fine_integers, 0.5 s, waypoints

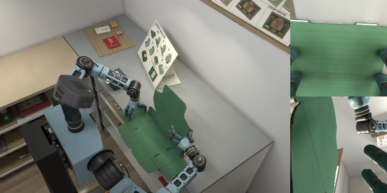R 527 -104 169, 17 98 5, -93 15 34, 65, tips 19 -42 131, 19 40 131, -19 39 131, -19 -40 131. L 471 225 15, 0 0 -100, 100 -2 0, 103, tips 19 60 131, 19 -60 131, -19 -60 131, -19 60 131. Base. Camera -97 -772 1394, 37 57 -73, 83 -56 -2
52729,-10402,16857,-8487,14672,13636,6519,1859,-4179,13102,1857,3960,13076,-1857,3949,13094,-1857,-3982,13089,47128,22478,1488,-22480,-21942,37,10294,1873,5960,13142,1857,-5954,13089,-1857,-5950,13093,-1857,5971,13127,0,0,0

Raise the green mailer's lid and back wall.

44374,-11075,12561,-15384,9180,11420,6183,1859,-3888,13100,1857,3988,13077,-1857,3970,13095,-1857,-3980,13090,47066,22498,694,-22437,-21996,-3,9934,1926,5848,13099,1857,-5686,13180,-1857,-5698,13181,-1857,5665,13129,-11,-11,1
